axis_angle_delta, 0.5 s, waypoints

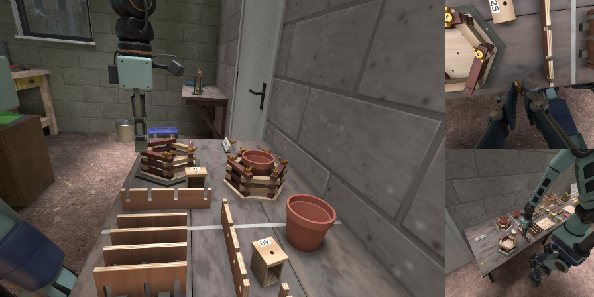R 276 240 140, 0 -1 -100, 14 -99 1, 11. Base. Camera 379 -252 334, 16 91 -38, 99 -14 8

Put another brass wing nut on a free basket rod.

position: -0.1 2.1 0.6; rotation: 0.01 0.00 1.00 52.5; gripper: 0.7
base: -0.1 0.0 0.0
